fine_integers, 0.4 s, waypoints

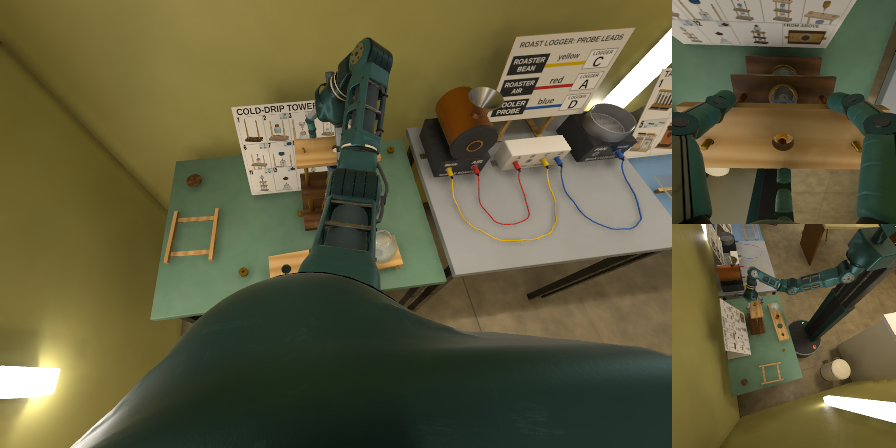R 627 -155 1037, 0 0 -100, -59 -81 0, 114, tips 0 -64 154, 52 30 154, -62 36 153. Base. Camera 93 -16 1610, 46 -12 -88, -25 -97 0
62688,-15451,103675,29855,-9701,-16,11366,0,-6439,15413,5154,2976,15418,-6190,3574,15252,0,0,0

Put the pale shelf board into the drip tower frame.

62623,-15445,105103,29871,-9703,-84,14412,0,-8111,15222,6906,3969,15223,-6939,3973,15255,-2,0,1
